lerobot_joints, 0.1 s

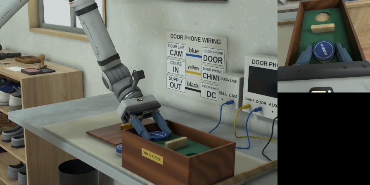R joints 16 41 116 -107 45 -27, 569 -302 96, 26 -78 -57, -95 -31 0, 61. Torso joints 574. Base. Camera 138 -1320 479, 34 91 -24, 94 -35 0
{"j1.pos": 15.8, "j2.pos": 41.1, "j3.pos": 116.2, "j4.pos": -106.7, "j5.pos": 45.4, "j6.pos": -26.6, "grip.pos": 55, "t1.pos": 573.9, "forward.pos": 0.0, "left.pos": 0.0, "turn_left.pos": 0.0}

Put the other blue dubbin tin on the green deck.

{"j1.pos": 15.5, "j2.pos": 37.6, "j3.pos": 117.0, "j4.pos": -103.9, "j5.pos": 44.8, "j6.pos": -30.3, "grip.pos": 55, "t1.pos": 573.9, "forward.pos": 0.0, "left.pos": 0.0, "turn_left.pos": 0.0}
